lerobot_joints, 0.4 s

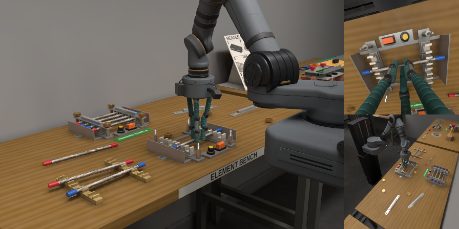R joints -28 44 31 123 -7 31 -55, 498 -14 37, 0 1 -100, -50 86 1, 19. Torso joints 740. Base. Camera -299 936 487, 66 -69 -29, -72 -69 -1
{"j1.pos": -27.5, "j2.pos": 43.9, "j3.pos": 30.7, "j4.pos": 123.0, "j5.pos": -7.2, "j6.pos": 30.6, "j7.pos": -54.9, "grip.pos": 15, "t1.pos": 739.6, "forward.pos": 0.0, "left.pos": 0.0, "turn_left.pos": 0.0}

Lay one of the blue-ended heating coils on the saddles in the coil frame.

{"j1.pos": -27.5, "j2.pos": 43.9, "j3.pos": 30.8, "j4.pos": 123.1, "j5.pos": -7.1, "j6.pos": 30.4, "j7.pos": -54.9, "grip.pos": 25, "t1.pos": 739.5, "forward.pos": 0.0, "left.pos": 0.1, "turn_left.pos": 0.0}
